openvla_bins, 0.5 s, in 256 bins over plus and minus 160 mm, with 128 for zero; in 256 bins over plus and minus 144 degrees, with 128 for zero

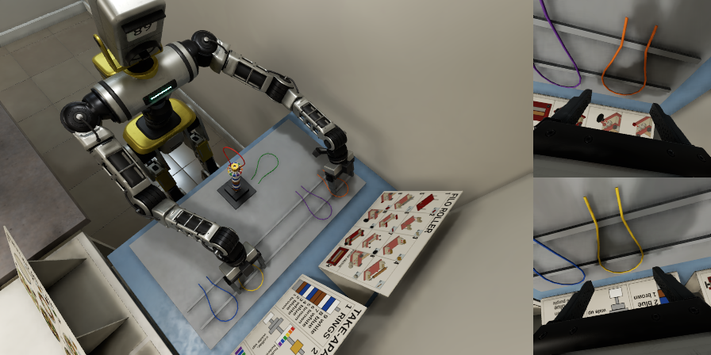R -52 319 861, 29 71 64, 71 -61 35, 98. L 290 17 1030, 30 69 65, 71 -62 33, 98. Base. Camera 984, 6 -44 -90

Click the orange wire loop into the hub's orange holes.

128 128 128 128 128 128 228 134 150 150 127 127 128 226 128 128 128
